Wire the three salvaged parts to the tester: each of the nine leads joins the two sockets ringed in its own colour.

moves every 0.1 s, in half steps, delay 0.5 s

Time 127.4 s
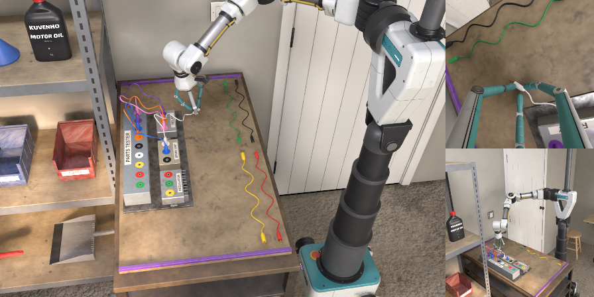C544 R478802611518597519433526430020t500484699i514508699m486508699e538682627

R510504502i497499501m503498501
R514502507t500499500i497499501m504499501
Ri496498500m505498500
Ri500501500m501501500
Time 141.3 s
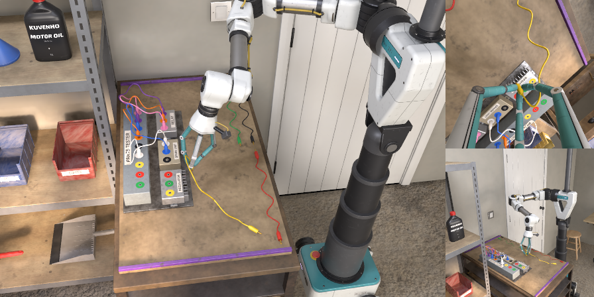C544 R474774507468594490411466471008t500488698i510505698m492503698e524683599

R500510500
R502500501499498502500
hold
R503498499
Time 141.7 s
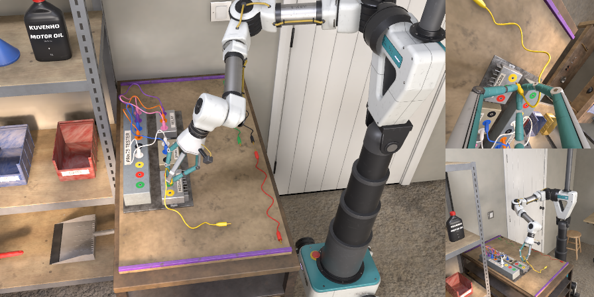C544 R463782500457590494411457488008t500488698i510505699m492503698e523691588

R503500499
R503510499506500496500
R503520499511500493500
R501524498
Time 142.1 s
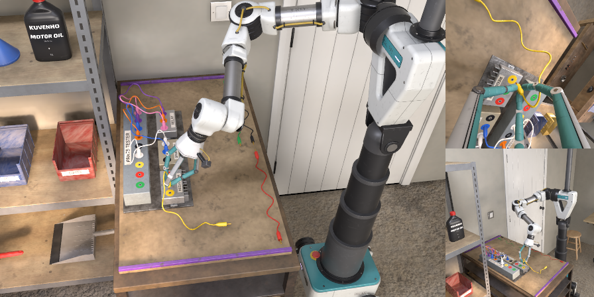C544 R462783500457590493411456487008t500488698i510505699m492503698e523692588

R501522496
R503518499503500499500
R503514499
R503508499
